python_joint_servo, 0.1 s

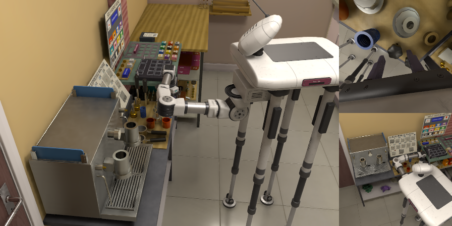R joints -3 96 86 110 83 92 -141, 531 -367 68, 0 1 -100, 57 -82 -1, 54. Torso joints 480. Base. Camera 782 1364 1211, -12 -81 -57, -99 15 0
arm.servo_j([-0.060, 1.675, 1.509, 1.913, 1.449, 1.600, -2.459])
arm.gripper.move(0.054)
torso.move(0.480)
base.move(0.000, 0.000, 0.000)

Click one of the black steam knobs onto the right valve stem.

arm.servo_j([-0.062, 1.649, 1.551, 1.925, 1.489, 1.568, -2.465])
